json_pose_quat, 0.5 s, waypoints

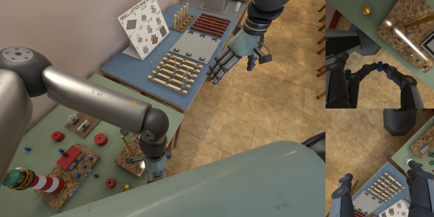R 425 -369 1165, 0 0 -100, 0 100 0, 126, tips 0 -75 145, 23 74 147, 0 74 147, -23 74 147. L 252 -37 909, -6 2 -100, 98 -20 -6, 9, tips 0 14 144, 23 -78 145, 0 -12 146, -23 -78 145. Base. Head -17 57. Camera 122 -25 1531, 52 -16 -84, -29 -96 0
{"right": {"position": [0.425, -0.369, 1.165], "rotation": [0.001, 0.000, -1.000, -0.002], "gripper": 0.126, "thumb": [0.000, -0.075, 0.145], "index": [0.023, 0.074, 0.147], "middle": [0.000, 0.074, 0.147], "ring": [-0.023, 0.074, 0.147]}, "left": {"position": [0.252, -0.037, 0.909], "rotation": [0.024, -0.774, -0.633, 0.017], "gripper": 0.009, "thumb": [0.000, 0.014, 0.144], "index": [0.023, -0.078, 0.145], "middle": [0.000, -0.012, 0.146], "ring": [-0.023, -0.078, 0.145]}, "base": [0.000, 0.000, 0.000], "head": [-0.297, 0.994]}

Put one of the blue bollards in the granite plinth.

{"right": {"position": [0.424, -0.368, 1.165], "rotation": [0.000, 0.000, -1.000, -0.001]}, "left": {"position": [0.252, -0.036, 0.909], "rotation": [0.024, -0.774, -0.632, 0.017], "gripper": 0.000, "thumb": [0.000, 0.007, 0.141], "index": [0.023, -0.077, 0.145], "middle": [0.000, -0.001, 0.141], "ring": [-0.023, -0.077, 0.145]}, "base": [0.003, -0.001, -0.027]}
